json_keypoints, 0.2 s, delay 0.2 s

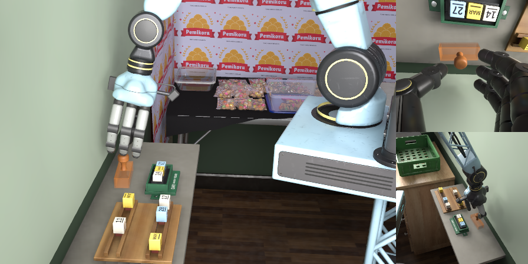R 550 178 103, 15 15 -98, -38 92 9, 48, tips 0 -37 176, 30 35 178, 0 35 179, -30 35 178. Camera -30 1165 599, 34 -86 -38, -93 -38 2
{"arm": {"points": [532.2, 159.8, 220.1, 562.7, 146.4, 99.8, 536.9, 209.6, 105.7], "thumb": [0.0, -37.1, 175.7], "index": [30.3, 34.6, 178.2], "middle": [0.0, 34.7, 178.5], "ring": [-30.3, 34.6, 178.3]}}

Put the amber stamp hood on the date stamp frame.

{"arm": {"points": [539.4, 159.0, 213.5, 572.4, 149.7, 93.5, 539.4, 209.4, 99.3], "thumb": [0.0, -37.0, 175.8], "index": [30.3, 34.9, 178.2], "ring": [-30.3, 34.9, 178.2]}}
